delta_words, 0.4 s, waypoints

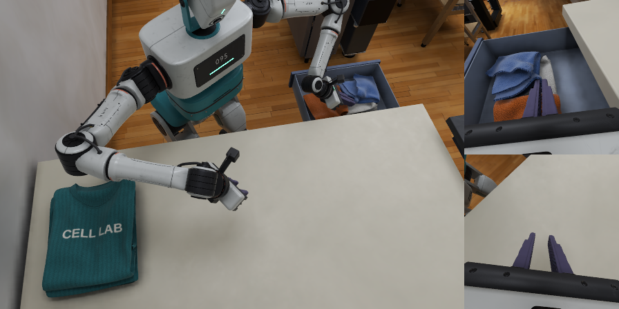R 3 881 341, 31 91 29, 68 0 -74, 30. L 482 1131 828, 77 62 13, 17 0 -99, 4. Base. Camera 1871, -2 89 46, 100 2 0

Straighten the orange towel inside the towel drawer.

L right 1 up 5 near 10 open 2 B500500500
